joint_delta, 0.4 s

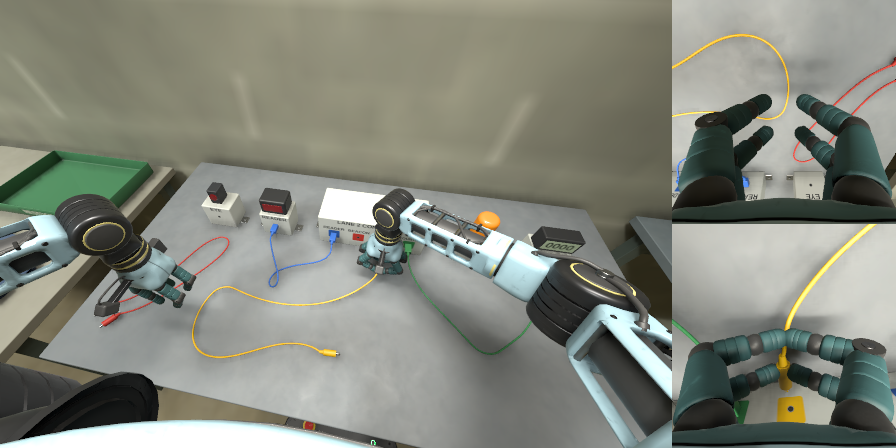R joints 64 12 -85 70 69 -82 -27, 491 -27 32, -4 0 -100, 10 100 0, 0, tips 19 -4 109, 19 6 109, -19 10 108, -19 -11 108. L joints 90 109 -105 136 78 -79 -62, 284 390 140, 0 0 -100, 0 100 0, 22, tips 19 19 131, 19 -19 131, -19 -19 131, -19 20 131. Torso joints 792. Base. Head 12 50. Camera 128 17 637, 62 13 -77, 20 -98 0

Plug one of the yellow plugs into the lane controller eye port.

R513458509403508508429500t500514486i500479477m500481482r500519481 L500500500500500500500499t500500500i500500500m500500500r500500500 B500500500 E499500
